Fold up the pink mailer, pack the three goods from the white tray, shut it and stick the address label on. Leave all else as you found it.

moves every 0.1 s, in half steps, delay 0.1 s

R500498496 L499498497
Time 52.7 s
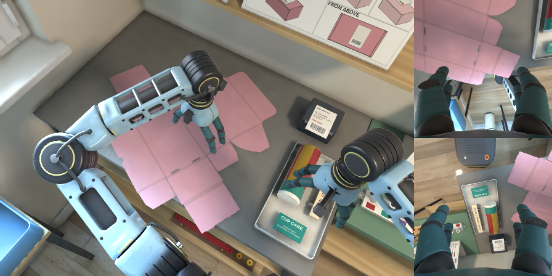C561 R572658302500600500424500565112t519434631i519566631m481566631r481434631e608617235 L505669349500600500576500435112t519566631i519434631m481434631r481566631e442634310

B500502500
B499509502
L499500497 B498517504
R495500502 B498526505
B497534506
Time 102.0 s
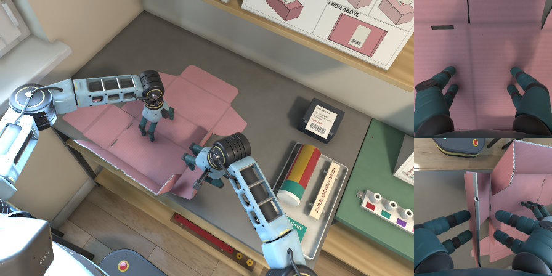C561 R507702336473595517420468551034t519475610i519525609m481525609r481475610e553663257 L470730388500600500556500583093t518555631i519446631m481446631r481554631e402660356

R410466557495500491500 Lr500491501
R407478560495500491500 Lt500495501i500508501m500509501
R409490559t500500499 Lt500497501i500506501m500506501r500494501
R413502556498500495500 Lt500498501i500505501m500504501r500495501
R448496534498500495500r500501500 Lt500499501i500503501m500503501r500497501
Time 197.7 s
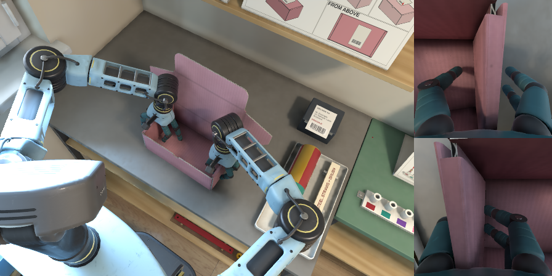C561 R525727345502599485416510553003t518488629i519507628m481507628r481488630e559661286 L471726382481598498418485556073t519545631i519456631m481419623r481545631e408649375

L511498490487498479500m500521504
L509510493491498485500m500516501
L506520496m500513500
L502528496
L499530497
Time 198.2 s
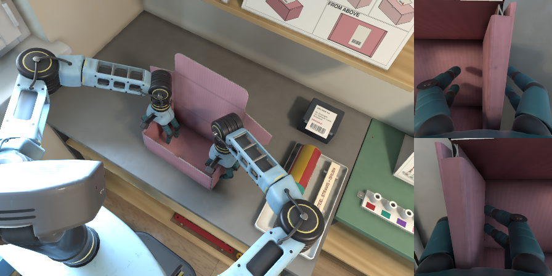C561 R525727345502599484416510553003t518488629i519507628m481507627r481488630e559661286 L473727380493599490417499555075t519546631i519454631m481449631r481545631e404651375

L498528499
L496518500
L495492502
L493464501
L492432503
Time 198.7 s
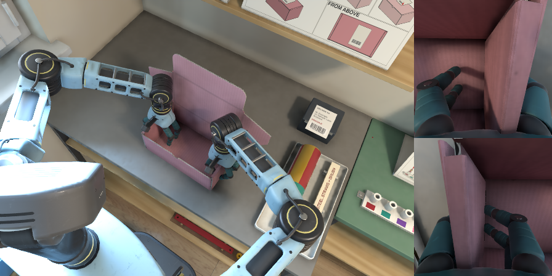C561 R525727345503599485416511553003t518488629i519507628m481507627r481488630e558661286 L474728380493599492417498555075t519546631i519454631m481454631r481545631e405652376

L493402501
L492386499
L491382501498502499500
L482396512499510497500
L472414520501522494500e469470491
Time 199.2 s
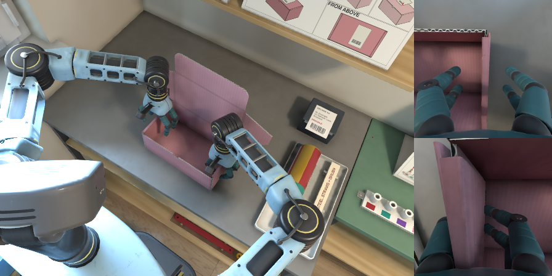C561 R525727345502599485416510553003t518488629i519507628m481507627r481488630e559661286 L472710381494599491417500555075t519546631i519454631m481454631r481545631e400646375

L461432531501532492500
L452444536503540488500
L448452539501544487500
L448458539501544487500
L458468532503546488500
